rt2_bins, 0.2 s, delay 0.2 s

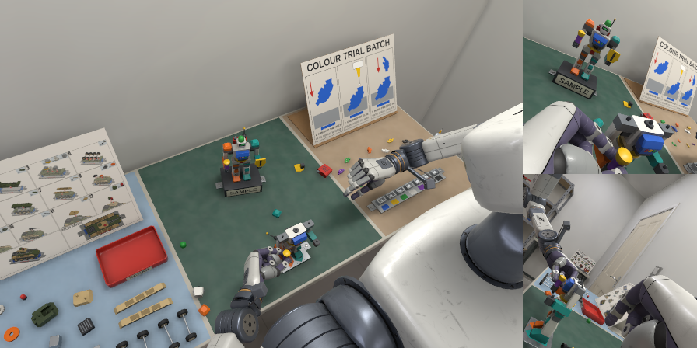R 386 -200 152, 6 71 -70, 6 70 71, 19, tips 15 23 124, 15 71 126, 7 43 74, -10 41 66, -21 39 59. L 327 60 118, -1 -93 -36, -100 1 0, 2, tips 17 -35 125, 16 -59 126, 6 -44 63, -10 -42 56, -22 -41 51. Base. Camera 40 340 960, 51 -34 -79, -50 -87 5

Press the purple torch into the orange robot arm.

0 128 128 128 128 128 128 204 128 128 128 128 128 128 128 128 128 128 128 128 128 128 128 128 128 132 128 128 128 255 128 125 127 128 130 127 128 128 128 128 128 127 128 128 128 128 128 128
